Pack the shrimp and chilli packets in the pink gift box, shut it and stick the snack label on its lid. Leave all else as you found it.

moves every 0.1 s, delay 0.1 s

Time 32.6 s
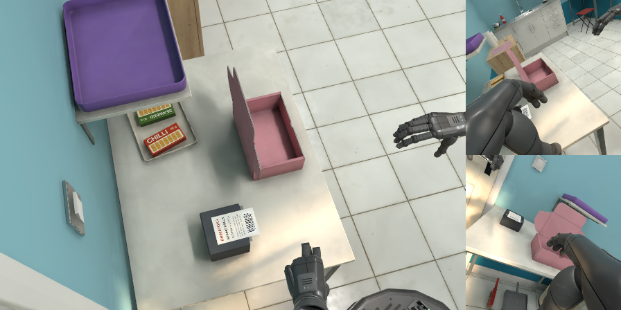C564 R619773386454587483412453498096t515478618i521616618m504616619r487616615l473611598e735737374 L544751301523595521517517403067t515494624i524412626m506412625r490460566l478461560e529773223

B520452540
B521449543
B523446546
B524444547
B525440550
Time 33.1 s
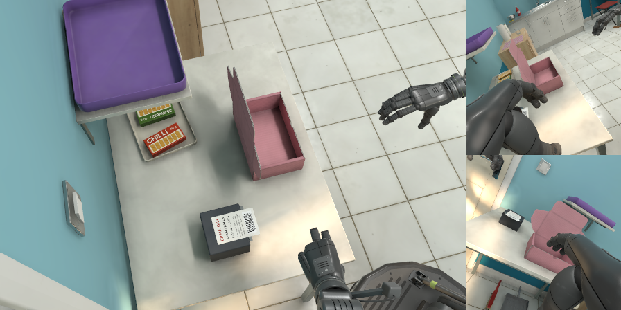C564 R611773406457587476413453485096t515478618i521616618m504616619r487616615l473611598e728737412 L551751310519595524532517407067t515494624i524412626m506412625r490460566l478461560e548773231

B526439552
B527437554
B528435554
B529434555
B530432557
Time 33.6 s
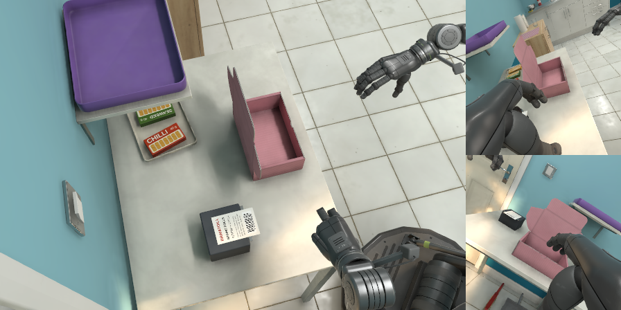C564 R598773430463587468418453468096t515478618i521616618m504616619r487616615l473611598e711737458 L557751323514595527550517415067t515494624i524412626m506412625r490460566l478461560e570773245

B530431559
B530430559
B530431558
B531431559
B531430560
